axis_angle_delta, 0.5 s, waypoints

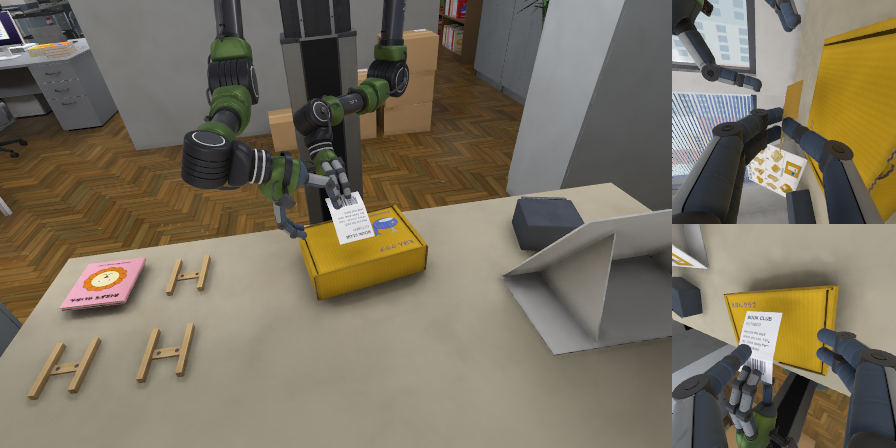R 645 -80 179, -9 46 -88, 17 -87 -47, 72, tips 0 -45 146, 12 44 147, -12 44 147. L 563 -22 163, 97 18 -17, -17 -3 -98, 0, tips 0 5 145, 12 -8 146, -12 -7 147. Base. Camera 1224 -75 595, -79 4 -61, 12 99 -8

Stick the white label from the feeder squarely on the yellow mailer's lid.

right position: 0.0 0.0 0.0; gripper: 7.3; thumb: 0.0 0.0 0.0; index: 0.0 0.0 0.0; middle: 0.0 0.0 0.0
left position: 0.2 0.2 -3.5; rotation: -0.21 0.98 -0.04 6.3; thumb: 0.0 -1.2 -0.5; index: 0.0 1.0 -0.4; middle: 0.0 1.1 -0.5
base: 0.0 0.0 0.0
